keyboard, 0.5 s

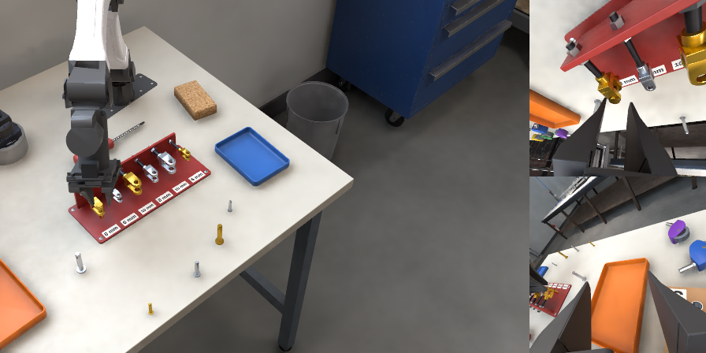R -518 937 574, 91 36 -19, -33 38 -87, 75. L -260 992 830, 3 90 -43, 100 -1 5, 30. Camera 1066, 5 73 68, 100 -7 0

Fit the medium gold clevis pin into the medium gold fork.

L> a3 r60 w37 z45
